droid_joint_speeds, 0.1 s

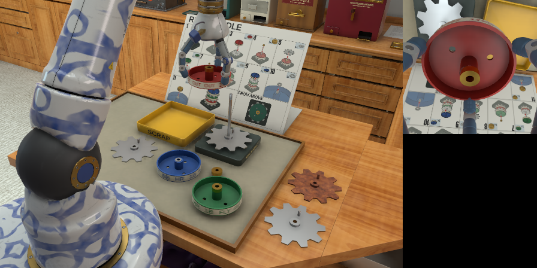R joints -3 27 11 84 -5 69 -59, 553 92 216, 0 0 -100, 28 96 1, 104, tips 0 -61 147, 52 29 147, -51 29 147. Torso joints 564. Base. Camera -165 -411 572, 69 50 -53, 59 -80 1

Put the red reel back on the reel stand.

[0.29, 0.01, -0.02, 0.01, -0.02, 0.01, -0.55, 0.37, 0.000, 0.000, 0.000, 0.000, 0.000, 0.000, 0.000, 0.000, 0.000, 0.000, 0.000, 0.000, 0.00]
